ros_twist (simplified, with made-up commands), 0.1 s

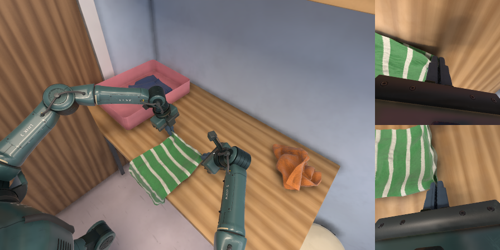R 628 -85 827, 14 65 -75, 98 1 19, 2. L 630 113 817, 18 -10 -98, 98 0 18, 3. Base. Camera 252 -340 1475, 50 47 -72, 70 -72 2

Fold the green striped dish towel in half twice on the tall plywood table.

right_twist: {linear: {x: 0.101, y: 0.003, z: 0.020}, angular: {x: 0.02, y: -0.21, z: 0.02}}
right_gripper: {position: 0.002}
left_twist: {linear: {x: 0.096, y: -0.001, z: 0.018}, angular: {x: 0.03, y: -0.21, z: 0.00}}
left_gripper: {position: 0.000}
cmd_vel: {linear: {x: 0.000, y: 0.000}, angular: {z: 0.00}}
